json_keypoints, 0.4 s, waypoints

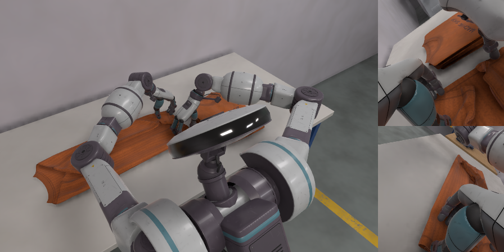R 649 -274 824, 0 0 -100, -3 100 0, 45, tips 21 25 153, 29 91 155, 6 91 154. L 814 -265 825, 1 1 -100, -2 100 1, 45, tips 21 -25 153, 30 -91 155, 6 -90 154. Base. Camera -195 379 1792, 59 -47 -66, -59 -80 4
{"right": {"points": [649.3, -274.2, 943.9, 650.1, -306.8, 823.9, 648.4, -241.7, 823.9], "thumb": [21.4, 25.2, 153.2], "index": [29.3, 90.8, 154.6], "middle": [5.5, 90.7, 154.1]}, "left": {"points": [813.7, -266.2, 944.5, 813.5, -232.2, 824.9, 815.1, -297.4, 824.2], "thumb": [20.9, -24.9, 153.1], "index": [29.5, -90.7, 154.9], "middle": [5.7, -90.2, 154.1]}, "base": [0.0, 0.0, 0.000]}

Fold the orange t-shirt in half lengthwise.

{"right": {"points": [649.2, -273.9, 939.8, 649.9, -306.5, 819.8, 648.2, -241.5, 819.7], "thumb": [21.6, 25.4, 153.2], "index": [30.3, 90.9, 154.6], "middle": [6.5, 90.7, 155.1]}, "left": {"points": [814.6, -266.4, 938.8, 814.4, -232.3, 819.3, 816.0, -297.5, 818.4], "thumb": [21.4, -25.5, 153.1], "index": [29.5, -90.9, 154.1], "middle": [5.7, -91.2, 154.3]}, "base": [0.1, 0.0, 0.000]}
